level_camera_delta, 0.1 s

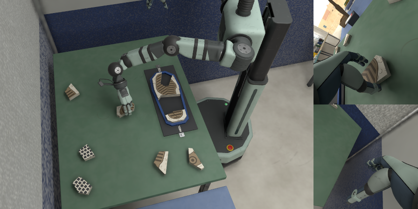R 9 966 1344, 1 100 0, -100 1 7, 81, tips 13 -10 103, 18 89 104, 3 90 105, -11 90 102. L -152 1150 800, 0 100 1, -45 -1 89, 62, tips 12 -3 105, 20 -77 105, 5 -79 105, -8 -34 56. Base. Camera 1178, 0 81 58, 100 0 0

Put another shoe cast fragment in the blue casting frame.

R500500500 L500506499500500501501t500502500i500499500m500502500r500500499 B500500500
